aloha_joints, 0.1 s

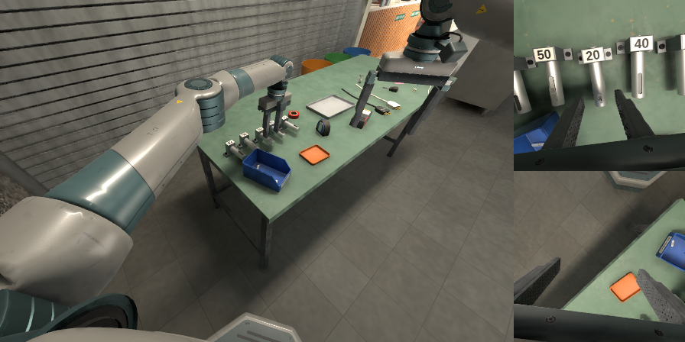R joints 107 32 -89 85 -76 101 -126, 657 -192 276, 0 0 -100, 0 100 0, 128. L joints 90 5 -94 33 89 -88 -98, 828 140 83, 3 7 -100, 82 -58 -1, 52. Torso joints 640. Camera 136 20 566, 67 18 -72, 25 -97 0
[1.574, 0.094, -1.634, 0.569, 1.548, -1.538, -1.712, 0.40, 1.868, 0.562, -1.555, 1.485, -1.335, 1.763, -2.193, 1.00, 0.640]

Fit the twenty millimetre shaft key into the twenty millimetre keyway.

[1.642, 0.108, -1.604, 0.626, 1.549, -1.610, -1.673, 0.54, 1.869, 0.562, -1.555, 1.486, -1.335, 1.763, -2.193, 1.00, 0.640]
